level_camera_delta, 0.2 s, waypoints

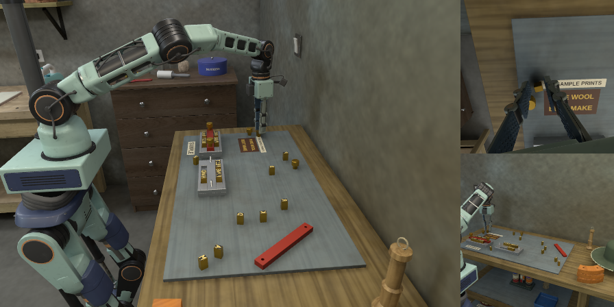R 99 468 1184, 0 100 0, 29 0 -96, 28. Base. Camera 517, -1 44 90, 100 3 0

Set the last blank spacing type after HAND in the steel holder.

R500502500 B500500500
